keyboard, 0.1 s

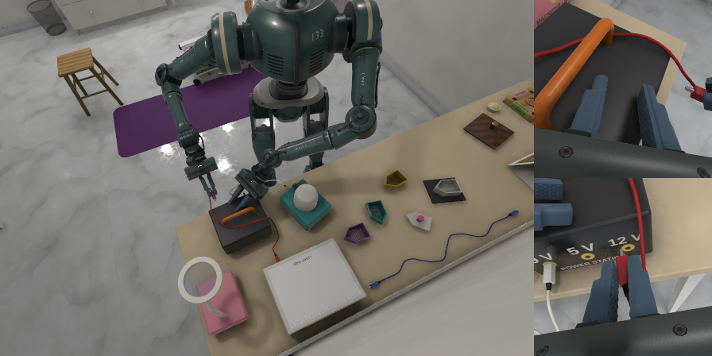R -250 869 458, 34 61 -72, -91 0 -42, 11. L -160 857 401, -64 52 -56, -66 0 75, 30. Base. Camera 962, -5 86 51, 100 6 0

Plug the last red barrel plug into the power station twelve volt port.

R> a1 f12 s3 x10 L> x1
